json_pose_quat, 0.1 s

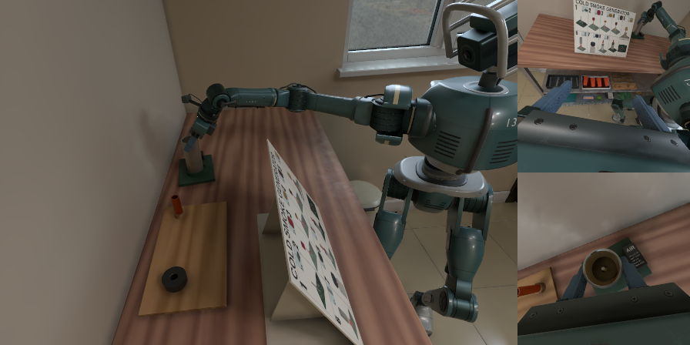R 231 -841 134, 16 -56 -81, -96 -27 0, 57. L 381 234 315, 12 -84 -52, -99 -16 4, 110. Base. Camera 971 -263 644, -74 -33 -58, -37 93 -5
{"right": {"position": [0.231, -0.841, 0.134], "rotation": [0.184, 0.760, -0.574, 0.243], "gripper": 0.057}, "left": {"position": [0.381, 0.234, 0.315], "rotation": [0.328, 0.671, -0.558, 0.363], "gripper": 0.110}, "base": [0.000, 0.000, 0.000]}

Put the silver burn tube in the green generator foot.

{"right": {"position": [0.231, -0.841, 0.133], "gripper": 0.080}}
